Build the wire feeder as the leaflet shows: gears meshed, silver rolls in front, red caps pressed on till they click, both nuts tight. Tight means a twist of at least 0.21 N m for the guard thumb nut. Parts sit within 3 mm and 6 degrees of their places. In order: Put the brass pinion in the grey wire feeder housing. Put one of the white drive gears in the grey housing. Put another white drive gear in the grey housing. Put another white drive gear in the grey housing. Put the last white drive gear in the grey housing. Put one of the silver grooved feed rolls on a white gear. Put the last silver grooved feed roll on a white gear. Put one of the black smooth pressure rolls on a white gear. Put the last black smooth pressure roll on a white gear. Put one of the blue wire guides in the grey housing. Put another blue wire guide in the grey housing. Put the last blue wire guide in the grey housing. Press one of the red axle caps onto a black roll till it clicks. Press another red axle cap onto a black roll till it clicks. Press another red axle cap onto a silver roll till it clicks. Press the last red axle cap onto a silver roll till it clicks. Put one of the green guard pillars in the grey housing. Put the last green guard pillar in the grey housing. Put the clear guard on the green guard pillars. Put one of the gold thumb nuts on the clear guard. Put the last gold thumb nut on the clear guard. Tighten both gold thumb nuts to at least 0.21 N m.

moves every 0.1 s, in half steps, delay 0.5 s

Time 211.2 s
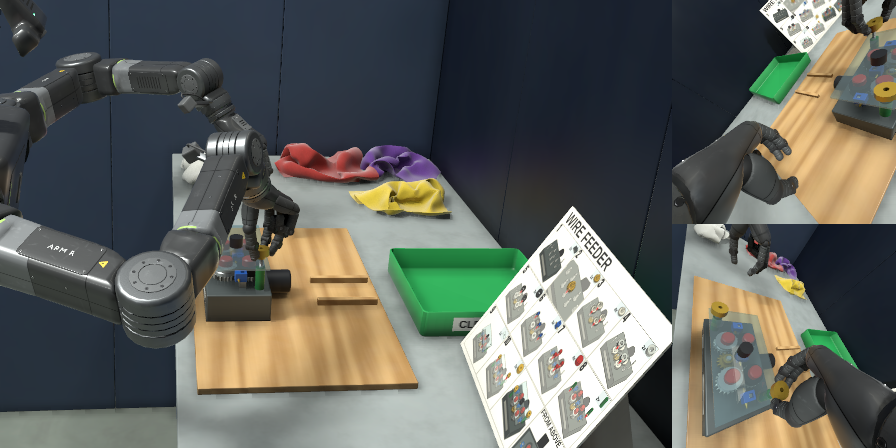C522 R479654603500600500555500583020t515527624i524562626m506562625r490543556l478542551e450632510 L464654684500600500404500529031t515476625i524430626m506430625r490460566l478461559e374617730

R498498498
hold
hold
R498498498500542500500 L497482487502504500500
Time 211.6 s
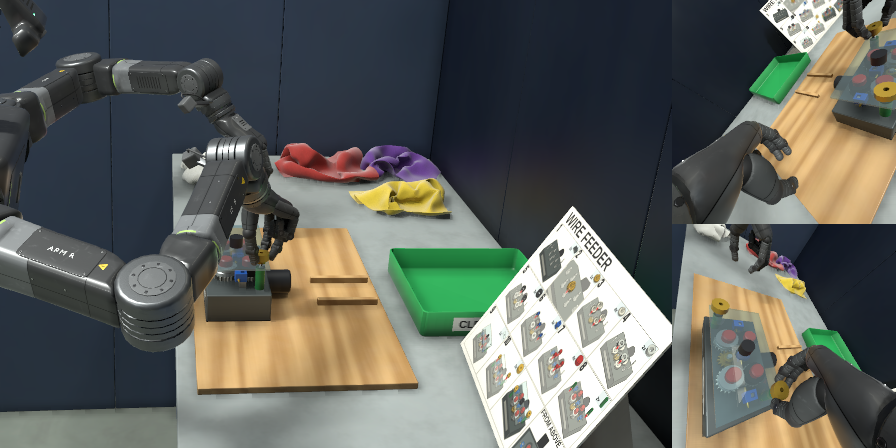C522 R479656603500600500555500583020t515527624i524562626m506562625r490543556l478542551e450633510 L464654684500600500404500529031t515476625i524430626m506430625r490460566l478461559e373617730

R498498498500586500500 L491468474502508500500t500501500i500499500m500499501
R497498497500608500500 L487464446500512500500e518478494
R498498500500610500500 L480472422500516500500m500499500
R498498500500610500500e524462579 L477476399500518500500
R498498500500610500500e519428582 L474480390500516500500
R498498500498610500500e511402582 L473484386500516500500
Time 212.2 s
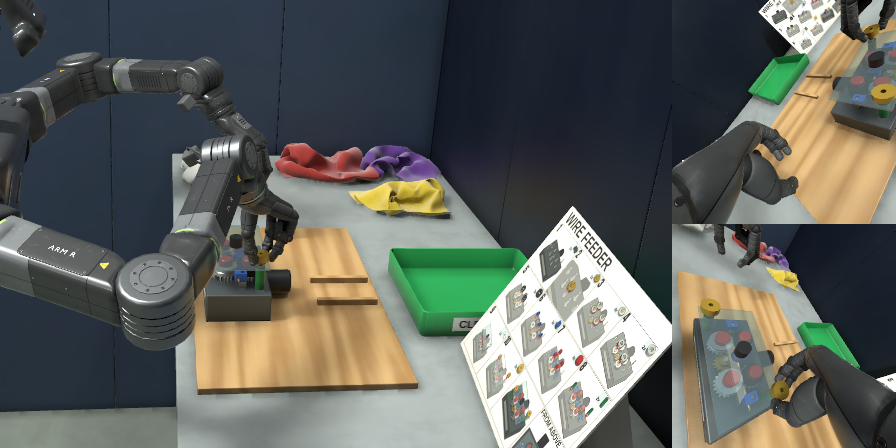C522 R479656603500600500576500565020t515527624i524562626m506562625r490543556l478542551e451632512 L464651682500600500405500532032t515476625i524430626m506430625r490460566l478461559e375616729

R498498500498610500500e501396590 L471490387500518500500
R498498500498612500500e491396592 L475498398500518500500
R498498500498602500500e484412586 L481506418500516500500
R500496500500568500500 L487516446498514500500
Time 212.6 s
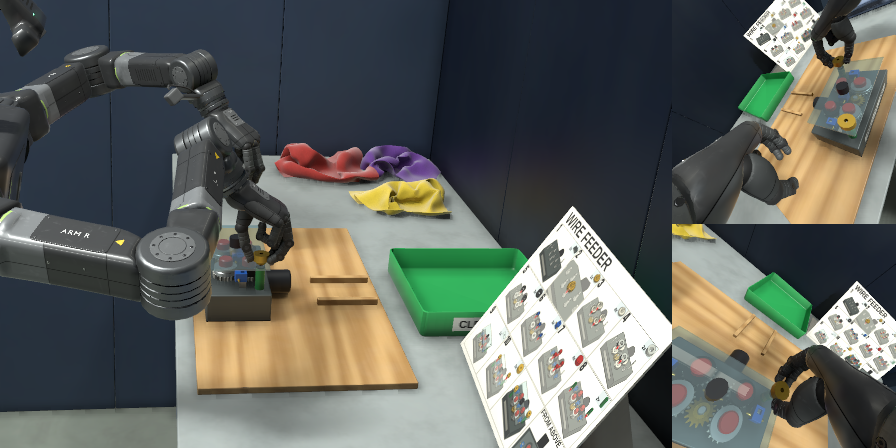C522 R479656603499600501600501494020t514527624i524562626m506562625r490543556l478542551e455624526 L460646663500600500409500542033t515477625i524429626m506429625r490460566l478461559e382612727

R500496500500528500500t505518495e494482527 L492524472498510500500
L495518487500506500500
hold
hold
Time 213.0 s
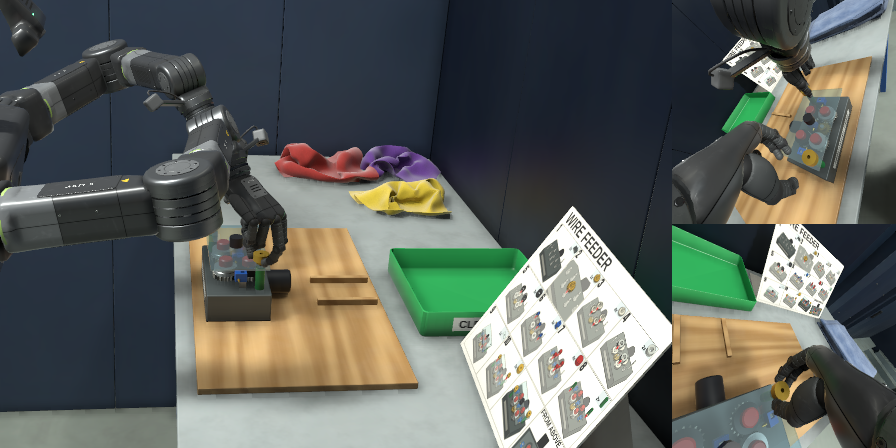C522 R479656603500600500568500427020t513527624i524562626m506562626r490543556l478542551e453604543 L456646643500600501415500553033t515477625i524429626m506429625r490460566l478461559e392608721

L500498500
hold
hold
R498498498500500500500
